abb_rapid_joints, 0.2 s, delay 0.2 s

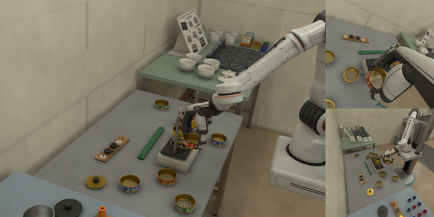R joints -40 6 123 -64 65 94, 495 194 943, 0 0 -100, 73 -68 0, 73, tips 21 18 176, 33 112 178, 9 113 178, -15 61 79, -31 60 72. Torso joints 493. Base. Camera 223 1408 1688, 29 -84 -45, -93 -37 9
MoveAbsJ [-39.7,5.6,123.3,-64.0,65.0,93.7], vmax, fine, tool0;
g_MoveTo 73.0;
Set_thumb [21.3,18.4,176.4];
Set_index [33.5,112.4,177.8];
Set_middle [8.8,112.8,177.9];
Set_ring [-14.6,61.1,79.1];
Set_little [-31.2,59.6,71.9];
Set_torso [493.0];
Set_base [0.0,0.0,0.0];

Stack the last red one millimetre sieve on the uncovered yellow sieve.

MoveAbsJ [-26.6,0.3,124.6,-62.9,61.2,82.8], vmax, fine, tool0;
g_MoveTo 58.4;
Set_thumb [22.4,37.0,174.5];
Set_index [32.4,102.7,176.9];
Set_middle [8.8,104.1,176.5];
Set_ring [-15.0,61.6,78.8];
Set_little [-30.3,59.0,72.7];
